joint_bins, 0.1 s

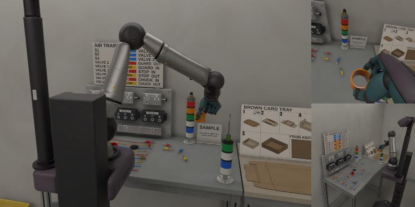R joints 43 23 -30 98 61 65 -68, 376 -345 305, 17 39 -91, 92 -39 0, 30, tips 15 15 125, 15 76 126, 6 44 68, -10 41 61, -22 40 55. Torso joints 762. Base. Camera -801 -381 641, 95 20 -24, 21 -98 1

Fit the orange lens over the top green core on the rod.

134 134 127 111 128 138 136 39 128 128 128 128 128 128 128 128 128 128 128 128 128 128 128 128 128 128 128
